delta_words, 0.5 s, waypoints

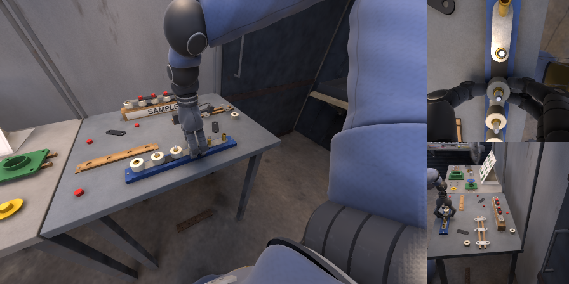R -73 354 385, 1 100 -1, 45 -1 -90, 29, tips 0 -28 158, 15 25 160, -15 23 160. Base. Camera 385, 0 64 77, 100 0 0

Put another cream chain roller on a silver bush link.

R down 2 tipaway 0 open 8t500495500i500504500m500505500 B500500500
